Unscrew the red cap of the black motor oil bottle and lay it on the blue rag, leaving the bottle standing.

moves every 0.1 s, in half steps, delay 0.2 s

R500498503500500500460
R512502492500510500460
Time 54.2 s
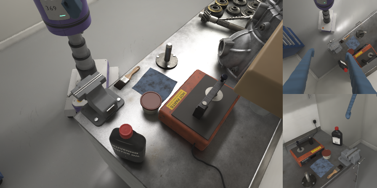C556 R434564353500600501600500508190e402419449

R529510475498526499460
R549520458498542499460
R564524444498554499460
R573528437498562499460
R579532433498566499464
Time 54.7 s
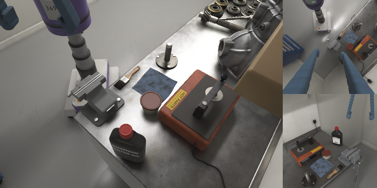C556 R443568345500600501598500479106e407425440

R580534432498568499500
R580534432497568497500
R579532431497568497500
R579532433497568497500
R579536433495570496500
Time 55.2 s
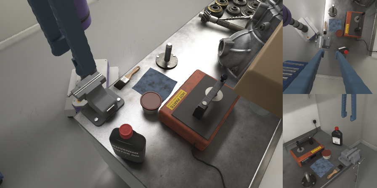C556 R465577326499600502566502425070e422444420

R577540432495570496500
R575542435497568497500
R571552437497566497500
R557562449497564497500
R536568470495556496500
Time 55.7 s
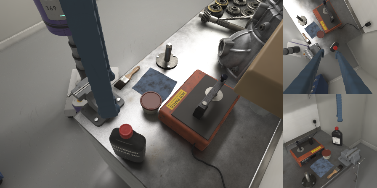C556 R485590308499600502508502400070e437472402

R517562486494548498500
R507550495496536499500
R501532498497522497500
R499514502498510499500
hold
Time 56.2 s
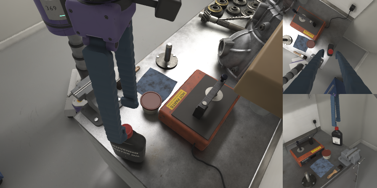C556 R490606303499600501469500405070e441482398

R502494504498500499500
hold
R497496500
hold
hold
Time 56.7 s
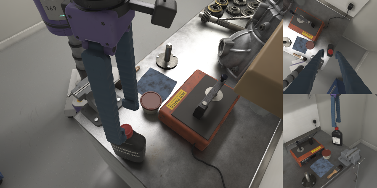C556 R490606303500600500468500405070e440481398

R500494503
hold
R500494503
hold
hold
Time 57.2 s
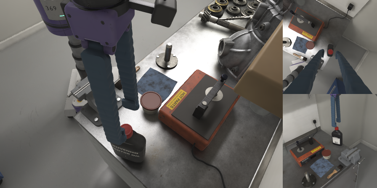C556 R490606303500600500468500405070e440481398

R500514497500494500500
R499534492500486500500
R499550492500482500500
R501552496500484500500
R500546503498488499500
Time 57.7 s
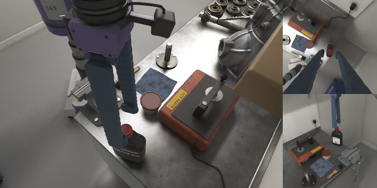C556 R490613302500600501476501403070e441485396

R500538503
R499526502
R499516502
R500506503
R500498503
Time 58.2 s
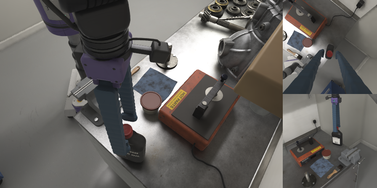C556 R490623302500600500481500402070e441488395

hold
hold
R499496502500498500460
R500496503500498500460
R500496503499500502460
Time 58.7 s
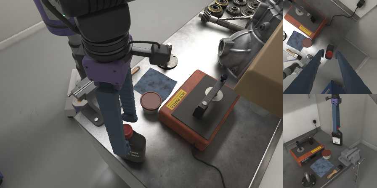C556 R490623302500600500482500402063e441488395

R502496501499500502461
R500494500500500500500
R500484500
R503472505500502500500
R521470518499508502500
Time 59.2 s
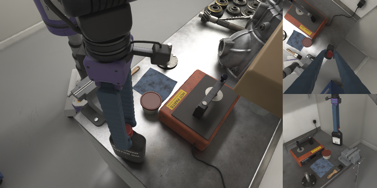C556 R490623302500600500482500402037e441489395

R544480535499516502500
R566486549500522500500
R579486558501528498500
R581486562501530498500
R583492564500530497500
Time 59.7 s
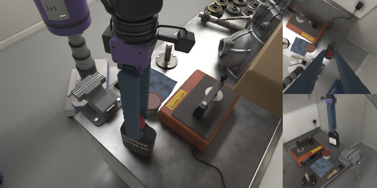C556 R503620311499600500466500406037e449486400

R572492554500526497500
R556490543501520498500
R535494527501514498500
R519502514501508498500
R508508509
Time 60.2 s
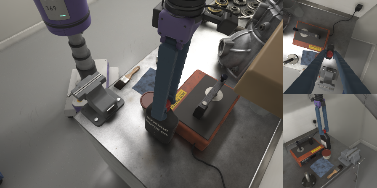C556 R520620323499600500447500416037e458485407

R503508508
hold
hold
hold
R499508502
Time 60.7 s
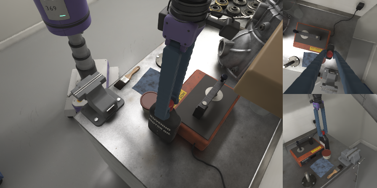C556 R522623324500600500445500416037e459486407

R499518502
R500522503500492500500
R500522500500480500500
R500522503500470500500
R499522504502464501500
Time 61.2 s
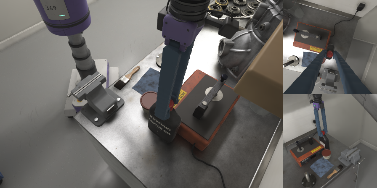C556 R522623324500600500451500413037e459486407

R498520506502462504500
R499520507502460501500
R501520508502454501500
R499520510502448501500
R499520510502438501500
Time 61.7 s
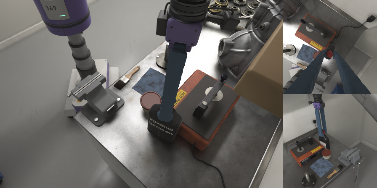C556 R522623323500600499482499402037e459486407

R499520510502428501500
R499522510502420501500
R499522510500418503500
R499522510500418503500
R501522508500416503500
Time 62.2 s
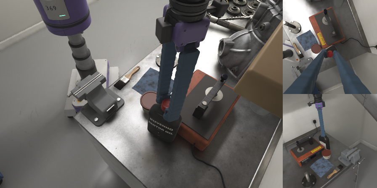C556 R522623323501600499546499411037e459486407

R499522507502418501500
R499522507502428501500
R499522507500442503500
R498522509500466503500
hold
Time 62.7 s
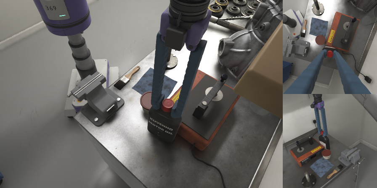C556 R522623323500600499591499459037e459486407

hold
R495496503
R487474497
R474468488502494501500
R459472477500488500500
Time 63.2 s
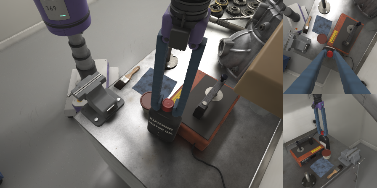C556 R521622323500600500593500464037e458485407

R439488463500484500500
R422490446500482500500
R413490438499480502500
R415490442499480502500
R429490454497482503500
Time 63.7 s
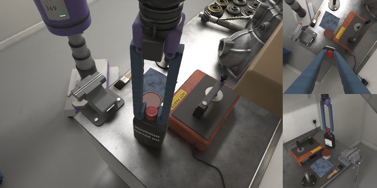C556 R504620311500600501598500478037e449486400

R445490463499486502500
R461496474499490502500
R476502488499494502500
R488506495
R496510502
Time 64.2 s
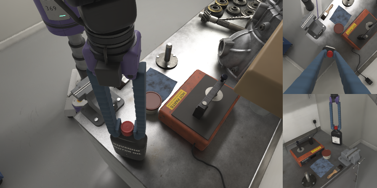C556 R490621302500600500599500490037e442488395

R500506503
hold
hold
R500492503
hold
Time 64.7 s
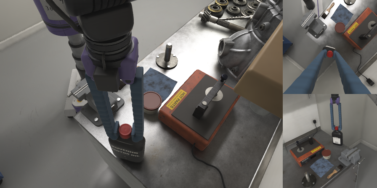C556 R490623301499600500600501490037e442489395

hold
hold
R500490503
hold
hold
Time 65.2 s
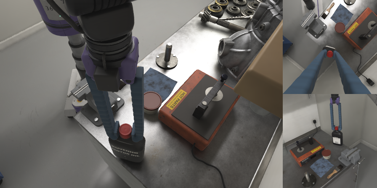C556 R490623302499600500600501490037e442489395

hold
R499490502500500500517
R499496502
hold
hold
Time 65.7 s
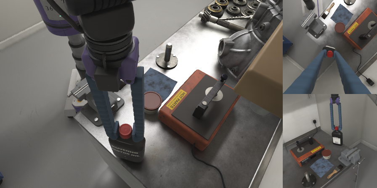C556 R490622301499600500600501490055e442489395

hold
R499490504500508500500
R499476504498522499500
R500476503498524499500
hold
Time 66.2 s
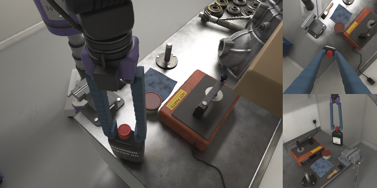C556 R490621302499600500598501483055e442488395

hold
R499498502
R497494503500500500460
R500494503500500500460
R502498501500500500460
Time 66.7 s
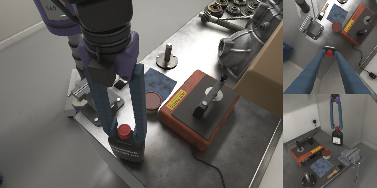C556 R490619302500600500597500477054e441487395

R502498501500500500462
R500498503
R499502502
R497508503501500498500
R497510503501486498500
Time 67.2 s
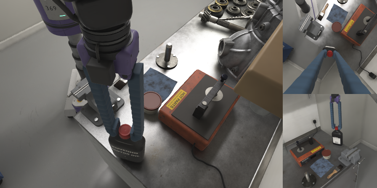C556 R490619302500600500597500477037e441487395

R497510503502466501500
R499510502502444501500
R499508502502428501500
R497508503502420501500
R499508502500418503500
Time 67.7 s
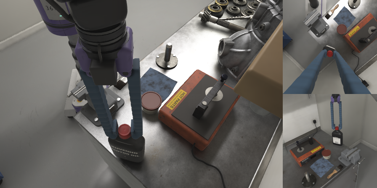C556 R489619302501600500599499514037e440487395

R499508502499418502500
R499508502500418503500
R499508502500418503500
R497508500499418502500
R497508500499416502500
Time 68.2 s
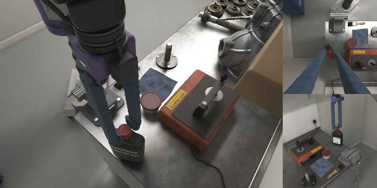C556 R489619302501600501563499578037e440487395

R497508500497416503500
R497508500497418503500
R497508500496418502500
R498508499497418500500
R498508499497418500500
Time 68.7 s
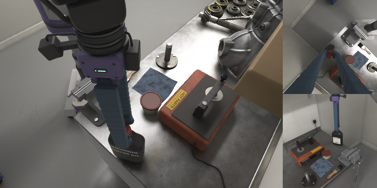C556 R489619302501600501492499600037e440488394

R498508499496418502500
R498508499497418500500
R498508499497418500500
R498508499496418499500
R500508500496418499500
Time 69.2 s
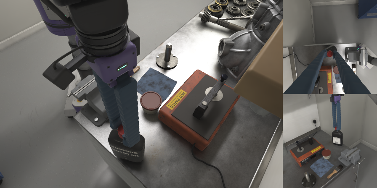C556 R489619301500600502426498567037e441490394

R500508500496418499500
R501508498498418499500
R500508500498422499500
R500508500498432499500
R499498502498456499500
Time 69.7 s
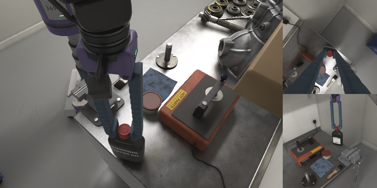C556 R489619301499600501400499499037e441489394

R499486502
R500482500
hold
hold
hold
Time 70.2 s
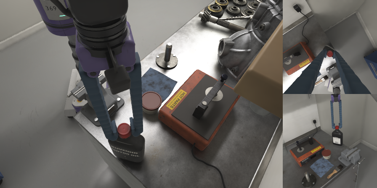C556 R489617301500600500402500480037e441487395

R499474502
R500450506
R504436522
R513440546
R527464576
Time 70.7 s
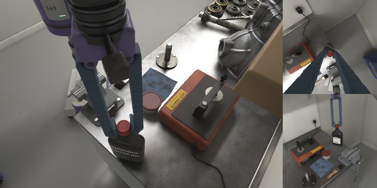C556 R490609303500600500402500480037e440482397

R534496601
R538524615
R538534618
R538542615
R538546612
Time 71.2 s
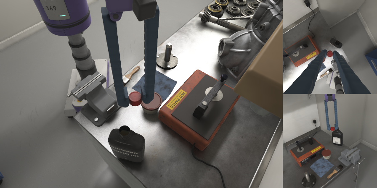C556 R499610328500600499402499480037e444462414

R536550611
R536550611
R536552608
R536556608
R534566604504498498500
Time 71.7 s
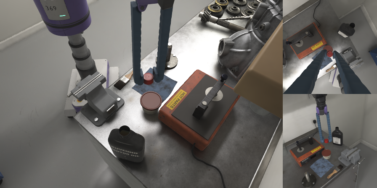C556 R509624358499600499402499480037e452455427

R532572597
R529586583
R523598568
R515600544
R506594524
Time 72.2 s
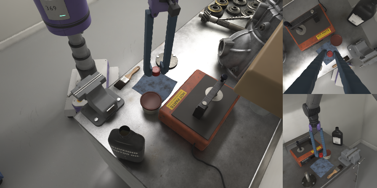C556 R517646382499600500402499479037e464461432

R502576510
R500560503
R502542501
R502530501
R499518502
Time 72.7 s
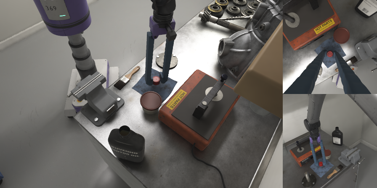C556 R518667385500600501402500479037e471473427

R499510502
hold
hold
hold
R499498502500500500534
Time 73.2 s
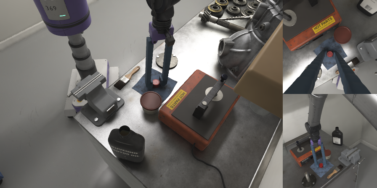C556 R518670385500600501402500479037e472475427

hold
hold
hold
R502494501
R502478501
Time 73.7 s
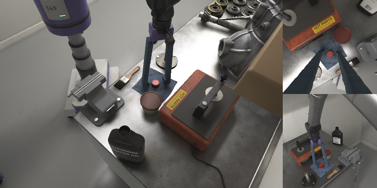C556 R518670385500600501402500479071e472475426

R499458502
R499434502
R499414502
R499396502
R497390503
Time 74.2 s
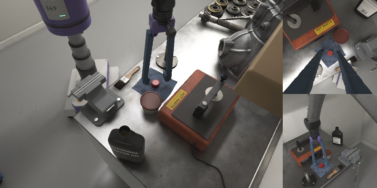C556 R518657384501600500402501479071e468466430

R500400503
R500422503
R500454500
hold
hold
